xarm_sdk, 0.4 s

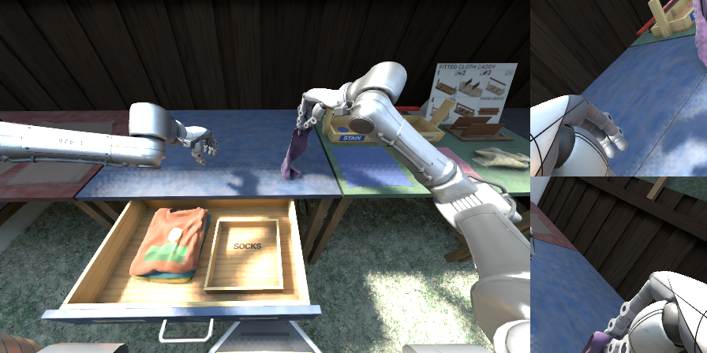R 658 -119 1018, 26 25 -93, 76 53 36, 0, tips 17 40 135, 26 53 135, 9 56 137, -11 51 131. L 622 201 908, 10 -4 -99, -93 36 -10, 35, tips 14 -25 135, 25 -76 136, 6 -76 135, -12 -77 132. Base. Head 0 45. Camera 137 0 1302, 70 0 -71, 0 -100 0
right.set_servo_cartesian([658.5, -118.9, 1018.4, 158.8, -3.0, 126.2])
right.set_gripper_position(0)
right.move_thumb(16.7, 39.7, 135.0)
right.move_index(26.1, 53.2, 135.5)
right.move_middle(9.3, 55.8, 137.3)
right.move_ring(-11.0, 51.1, 131.3)
left.set_servo_cartesian([622.3, 200.9, 908.3, -174.0, -0.1, -111.2])
left.set_gripper_position(288)
left.move_thumb(14.3, -25.0, 134.6)
left.move_index(25.2, -76.3, 135.5)
left.move_middle(6.4, -76.4, 135.3)
left.move_ring(-11.8, -77.1, 131.5)
base.move(0.0, 0.0, 0.0)
head.move(0.1, 45.0)

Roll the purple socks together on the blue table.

right.set_servo_cartesian([682.7, -85.5, 981.7, 159.3, -3.3, 140.9])
right.move_thumb(20.7, 73.7, 119.9)
right.move_index(20.1, 34.9, 126.6)
right.move_middle(5.5, 42.6, 130.6)
left.set_servo_cartesian([622.4, 200.9, 908.2, -174.0, -0.1, -111.2])
left.set_gripper_position(289)
left.move_thumb(14.4, -24.8, 134.6)
base.move(-0.1, 0.1, 0.0)
head.move(-0.1, 44.9)
